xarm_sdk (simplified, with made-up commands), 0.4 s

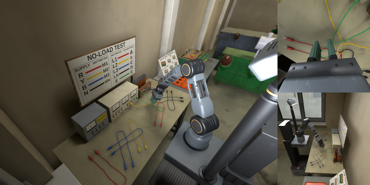R 478 -147 102, 24 28 -93, 76 -65 1, 22. Base. Camera 67 616 872, 47 -63 -62, -79 -61 2
arm.set_servo_cartesian([477.9, -146.5, 102.4, 179.7, -21.6, 49.4])
arm.set_gripper_position(197)
base.move(0.0, 0.0, 0.0)

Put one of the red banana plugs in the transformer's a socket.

arm.set_servo_cartesian([408.7, -100.4, 99.7, 180.3, -21.4, 79.0])
